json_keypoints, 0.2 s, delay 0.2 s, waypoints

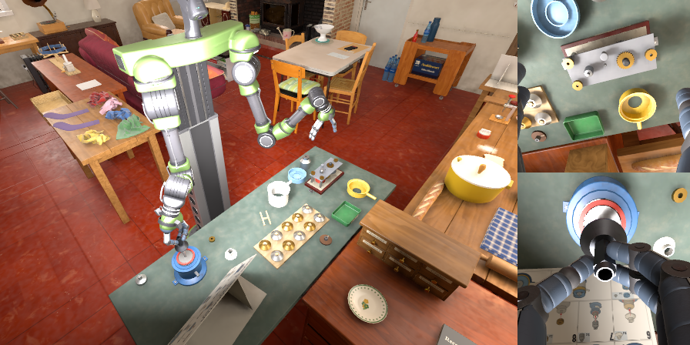R 362 -422 1003, -1 3 -100, -24 97 3, 9, tips 0 -15 145, 12 11 146, -12 11 146. L 385 480 1067, 0 0 -100, 34 94 0, 126, tips 0 75 145, 12 -74 147, -12 -74 147. Base. Camera 1036 -610 1875, -55 51 -66, 70 72 -3
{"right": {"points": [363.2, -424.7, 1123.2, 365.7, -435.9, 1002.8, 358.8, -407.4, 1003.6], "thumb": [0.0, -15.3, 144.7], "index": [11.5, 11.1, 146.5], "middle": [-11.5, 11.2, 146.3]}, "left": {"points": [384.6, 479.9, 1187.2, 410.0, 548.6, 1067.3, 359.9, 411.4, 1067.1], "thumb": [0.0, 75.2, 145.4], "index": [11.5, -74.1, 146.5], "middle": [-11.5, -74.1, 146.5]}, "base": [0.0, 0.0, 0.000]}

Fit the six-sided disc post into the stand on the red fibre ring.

{"right": {"points": [363.3, -424.2, 1119.0, 364.7, -430.9, 998.8, 360.0, -411.4, 999.4], "thumb": [0.0, -11.6, 143.9], "index": [11.5, 7.0, 145.0], "middle": [-11.5, 6.5, 144.3]}, "left": {"points": [384.6, 479.6, 1187.3, 410.0, 548.3, 1067.4, 359.9, 411.1, 1067.1]}, "base": [0.2, -0.3, 0.000]}
